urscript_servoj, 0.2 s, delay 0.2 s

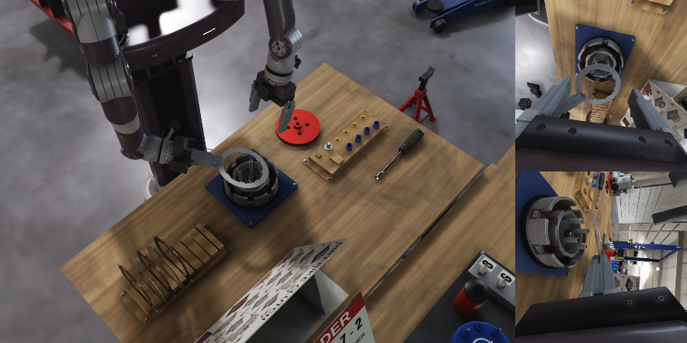R joints 16 52 70 71 -65 -80 71, 402 -80 1005, 60 76 -27, 7 28 96, 1. L joints -9 20 39 95 37 25 -104, 425 74 1110, 5 -27 -96, 98 19 0, 94. Torso joints 930. Base. Camera 1175 -439 2173, -48 30 -82, 56 83 -2
servoj([0.2776, 0.9126, 1.2153, 1.2386, -1.1312, -1.3943, 1.2344]) # right
rq_move(252) # right
servoj([-0.1560, 0.3445, 0.6848, 1.6605, 0.6445, 0.4379, -1.8111]) # left
rq_move(1) # left
set_torso([0.930])
set_base([0.000, 0.000, 0.0000])

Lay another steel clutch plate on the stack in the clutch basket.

servoj([0.2027, 1.2729, 1.1183, 0.9851, -1.1031, -1.5006, 1.3662]) # right
rq_move(255) # right
servoj([-0.1558, 0.3445, 0.6846, 1.6610, 0.6442, 0.4398, -1.8110]) # left
set_base([0.000, 0.000, -0.0001])
